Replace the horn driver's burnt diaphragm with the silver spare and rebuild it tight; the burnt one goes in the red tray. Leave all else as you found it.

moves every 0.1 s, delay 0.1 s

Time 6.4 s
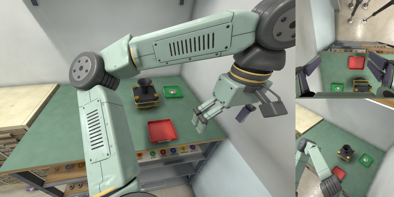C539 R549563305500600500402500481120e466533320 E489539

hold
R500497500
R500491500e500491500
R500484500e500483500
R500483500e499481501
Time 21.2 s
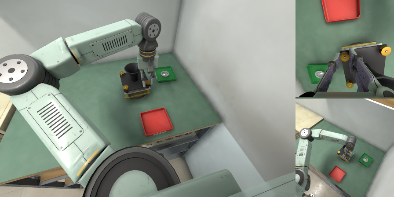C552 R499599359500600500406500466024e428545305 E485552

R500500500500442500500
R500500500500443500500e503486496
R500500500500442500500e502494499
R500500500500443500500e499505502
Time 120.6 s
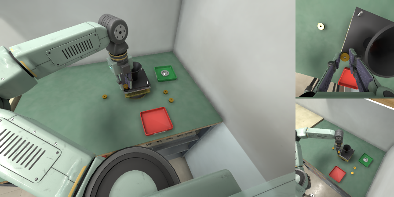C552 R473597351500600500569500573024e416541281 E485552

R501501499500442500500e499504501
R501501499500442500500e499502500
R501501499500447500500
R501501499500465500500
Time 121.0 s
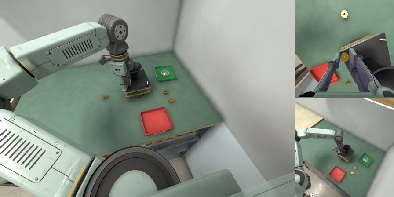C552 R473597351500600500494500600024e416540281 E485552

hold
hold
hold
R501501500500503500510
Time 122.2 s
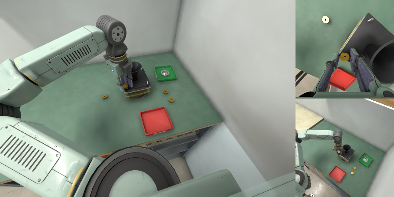C552 R473597351502600504578495563031e412552282 E485552

R500500500501556502500e499509503
R500500500501557503500e500501501
R500500500502557503500
R500500500502557503500e500501500
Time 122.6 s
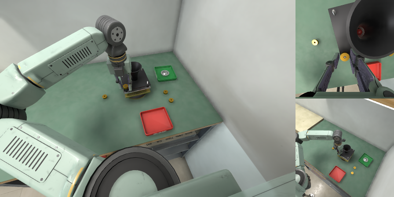C552 R473597351502600505599499486031e412555283 E485552

R500500500501556502500e500498499
R500500500501556502500
R500500500501556502500e500498499
R500501500501556503500e501497500
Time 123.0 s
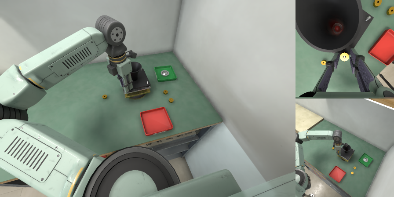C552 R473597351503600504560502420031e412555283 E485552

R500500500502558503500
R500500500502557502500e500499499
R500500500501557502500
R500499500501556503500e500498500
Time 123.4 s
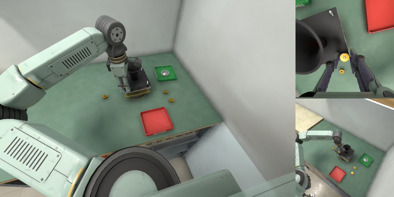C552 R473597351503600504482505402031e412555283 E485552

R500500501501556503500e500496499
R500500500501557503500
R500500500500557503500e502493501
R500501500499557503500e503494503
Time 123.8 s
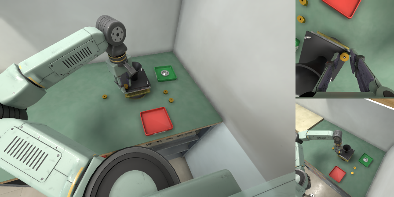C552 R473597351502600504422504437031e412555283 E485552

R500500500498556503500e503492503
R501500500498556502500e503495504
R501500500498554501484
R501500500499537501500
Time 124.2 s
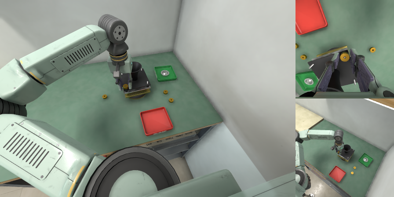C552 R473597351500600500402500522031e413552285 E485552

R500500500500513500500
R500500500500482500500
R500500500500457500500
R500499500500445500500
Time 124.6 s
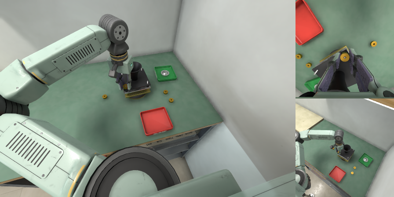C552 R473597351500600500400500507024e414551285 E485552

R500499500500442500500e504477493
R500499500500443500500
R500499500500443500500
R500499500500442500500e503489497
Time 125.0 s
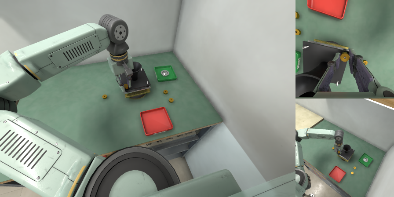C552 R473597351500600500427500432024e415543282 E485552

R500499500500442500500e502495499
R500499500500443500500e500501501
R500499500500442500500e500500500
R499499500500442500500e501496499
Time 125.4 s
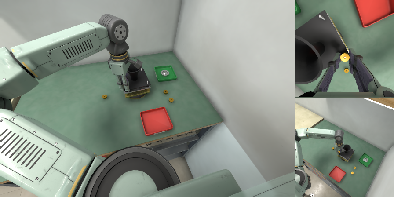C552 R473597351500600500501500400024e416542282 E485552

R499499500500442500500e500499499
R499499500500442500500e500499499
R500499500500443500500e499503501
R500499499500442500500
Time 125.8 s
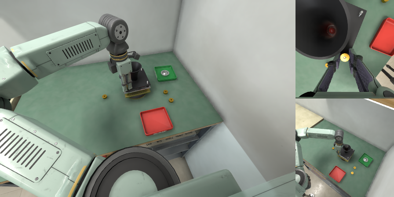C552 R473597351500600500574500433024e416541281 E485552

R500499499500443500500e500499499
R500499499500442500500e500498498
R500499499500441500500e498506501
R500499499500443500500e500500500
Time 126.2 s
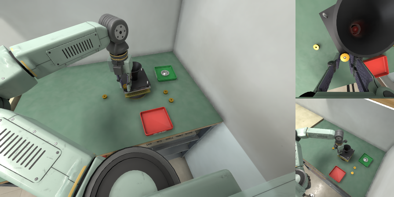C552 R473597351500600500600500510024e416541281 E485552

R500499499500443500500e499503500
R500499499500442500500e500498499
R500499499500443500500e500500500
R501499499500443500500e501498500
